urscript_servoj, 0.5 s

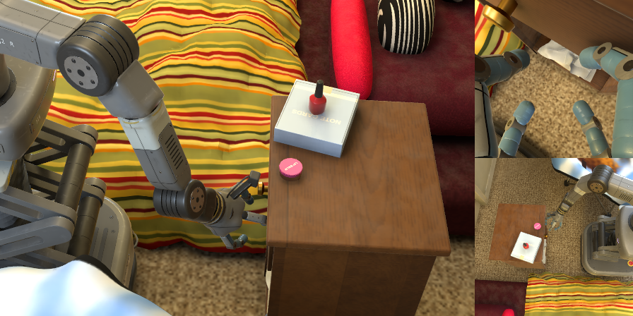R joints 23 80 81 88 37 0, 492 -53 47, 46 45 -76, -11 -82 -56, 55, tips 0 -34 123, 36 0 123, 0 34 123, -35 0 123. Torso joints 47. Camera 499 -915 1126, -2 69 -73, 100 5 2
servoj([0.4038, 1.3888, 1.4133, 1.5381, 0.6419, -0.0007])
rq_move(143)
set_thumb([0.000, -0.034, 0.123])
set_index([0.036, 0.000, 0.123])
set_middle([0.000, 0.034, 0.123])
set_ring([-0.035, 0.000, 0.123])
set_torso([0.047])

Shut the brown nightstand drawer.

servoj([0.3984, 1.3978, 1.3845, 1.5154, 0.6404, 0.0333])
rq_move(141)
set_thumb([0.000, -0.035, 0.123])
set_index([0.037, 0.000, 0.123])
